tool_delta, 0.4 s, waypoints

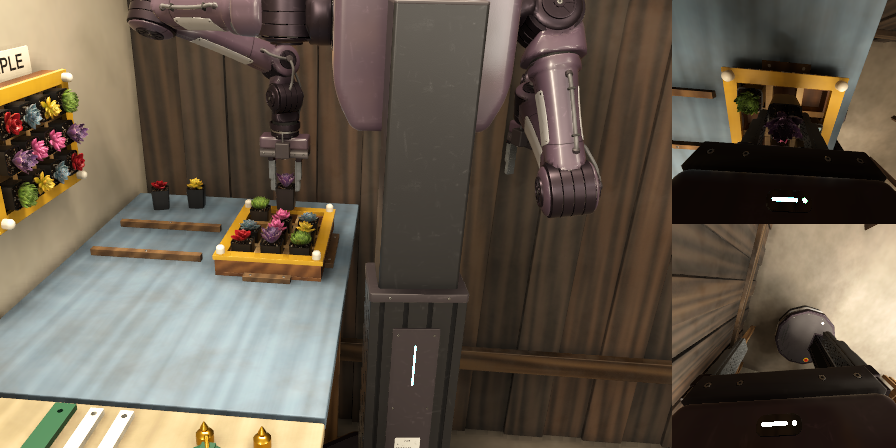R 442 438 1310, 0 100 0, 38 0 -92, 110. L -108 486 1355, 0 100 0, 100 0 -9, 46. Base. Camera 1411, 1 40 92, 100 -2 0

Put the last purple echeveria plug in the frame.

R500500500500500500500 L501500533500500500497 B500500500
